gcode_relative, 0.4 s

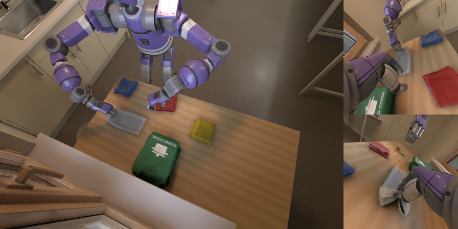R 505 -109 876, 3 17 -99, 15 97 17, 0, tips 17 38 124, 21 53 126, 5 51 126, -13 47 121. L 464 181 989, 0 0 -100, -22 97 0, 35, tips 15 -22 124, 21 -71 126, 4 -72 125, -12 -72 122. Base. Camera 887 414 1816, -41 -16 -90, -20 98 -8

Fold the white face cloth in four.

T1 G91 G1 X3.6 Y24.2 Z18.6 A-3.5 B0.5 C0.0 S0.0
T2 G91 G1 X0.0 Y0.0 Z0.0 A0.0 B0.0 C0.0 S35.0
